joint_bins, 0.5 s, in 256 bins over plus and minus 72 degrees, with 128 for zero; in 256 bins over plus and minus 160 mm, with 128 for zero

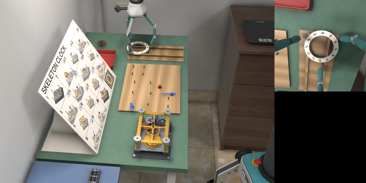R joints 105 64 -115 75 -81 77 -43, 574 -455 48, 0 1 -100, -62 -79 0, 111, tips 0 -62 199, 54 31 200, -53 31 200. Torso joints 307. Base. Camera 770 931 946, -10 -76 -65, -99 15 -2

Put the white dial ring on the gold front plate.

128 128 128 128 128 128 128 163 128 128 128 128 128 128 128 128 128 128 128 128 128
